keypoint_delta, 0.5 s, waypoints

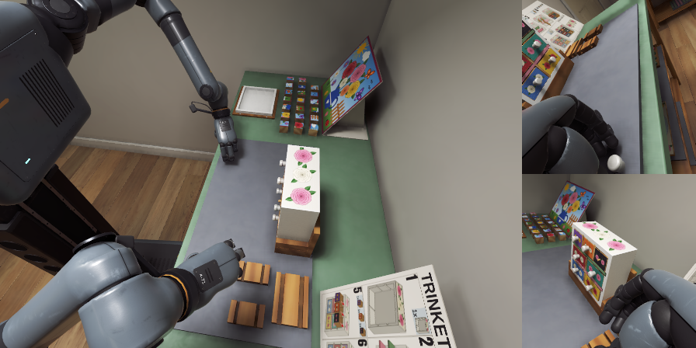R -84 478 183, -19 91 38, 89 0 45, 25, tips 17 26 123, 25 68 124, 6 68 124, -13 40 66. L -122 683 660, 0 100 0, -37 0 93, 30, tips 17 -24 123, 26 -70 125, 6 -70 124, -13 -40 66. Base. Camera 719, 1 77 64, 100 -2 0

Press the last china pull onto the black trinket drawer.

R500500500496499498504499502t499499500i500501500m500500500r500500500 L499504500504499490496499509t500495500i499506500m500505500r500500500 B500500500
